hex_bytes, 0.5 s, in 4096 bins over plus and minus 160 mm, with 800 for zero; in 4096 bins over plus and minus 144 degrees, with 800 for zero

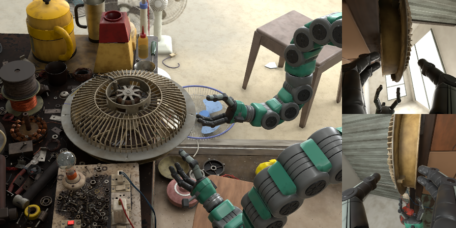R 148 1133 1270, -94 -29 -19, -29 96 -6, 74, tips 0 -46 146, 12 45 147, -12 45 147. L 55 1133 1025, -62 -30 73, 19 -96 -22, 75, tips 0 47 146, 12 -45 147, -12 -46 147. Camera 1163, 2 67 74, 100 -3 0

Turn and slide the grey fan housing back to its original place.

80287496F8008008006948008008008008008008008008007FD79B92D800800800674800800800800800800800800800
